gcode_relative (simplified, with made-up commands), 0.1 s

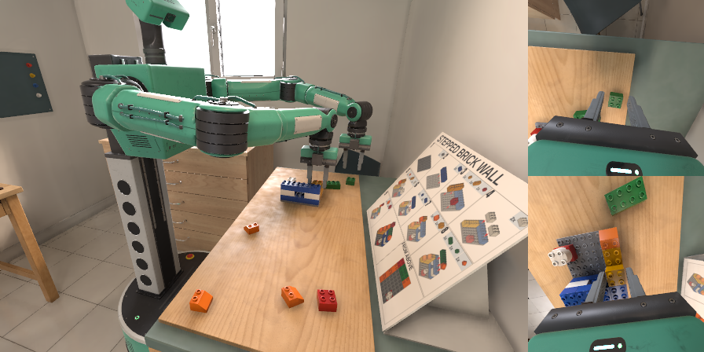R 629 -14 72, 0 0 -100, 100 -4 0, 38. L 742 191 73, 0 -1 -100, 99 -12 0, 44. Base. Camera 690 -795 406, -28 89 -37, 96 30 -1

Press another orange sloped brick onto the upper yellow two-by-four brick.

T1 G91 G1 X-0.6 Y-0.1 Z5.0 A0.0 B0.0 C0.0 S45.5
